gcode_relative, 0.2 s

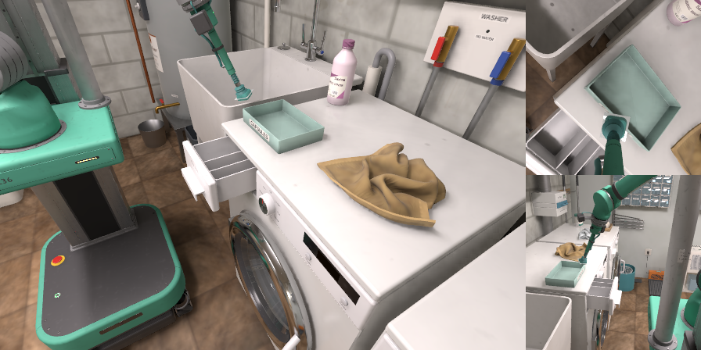R 275 502 964, 16 37 -92, 52 76 39, 0. Camera 874 220 1237, -67 39 -63, 49 87 1

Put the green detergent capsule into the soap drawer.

G91 G1 X-8.9 Y-40.5 Z-20.2 A-2.8 B1.3 C-0.9 S0.0
